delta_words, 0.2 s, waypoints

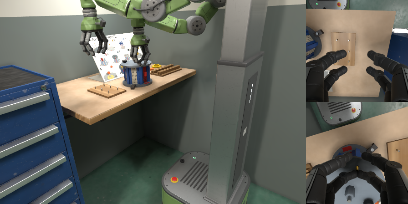R -78 236 1106, 0 100 1, -80 0 -60, 17, tips 18 -16 147, 18 16 147, -18 6 139, -18 -6 140. L -273 144 949, 0 100 1, -63 0 -77, 39, tips 18 27 146, 18 -28 146, -18 -28 147, -18 28 147. Base. Camera 1179, -2 40 92, 100 4 0

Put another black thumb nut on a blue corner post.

R left 1 down 1 near 2 cw 3 open 1t500500500i500499500m500484490r500518489 L near 1 tipaway 0t500501500i500499500m500500500r500500500 B500500500
